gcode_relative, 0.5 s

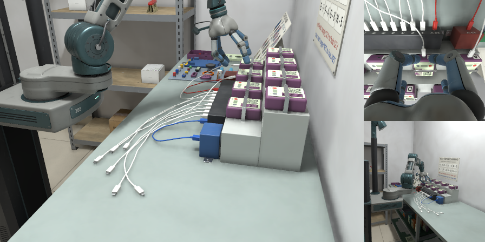R 593 352 972, 31 1 -95, 65 73 22, 90, tips 0 -26 157, 27 0 157, 0 83 157, -88 0 157. Base. Camera 743 -795 1276, -26 86 -44, 96 28 -1

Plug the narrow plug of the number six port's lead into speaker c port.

G91 G1 X-0.5 Y0.0 Z0.3 A0.1 B-0.4 C0.1 S90.1
